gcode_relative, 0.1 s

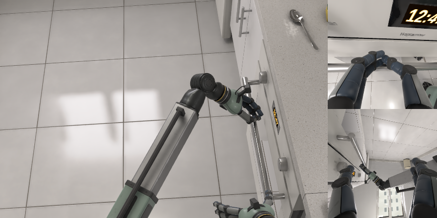R 478 -18 825, 41 61 -68, -85 53 -3, 126, tips 0 -75 146, 12 74 147, -12 74 147. L 804 159 731, 47 -59 -65, -75 -66 5, 0, tips 0 7 145, 12 -3 146, -12 -4 147. Camera -84 -302 2058, 42 43 -80, 67 -74 -4

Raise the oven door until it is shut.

T1 G91 G1 X-0.1 Y0.2 Z0.0
T2 G91 G1 X3.7 Y-3.0 Z-0.2
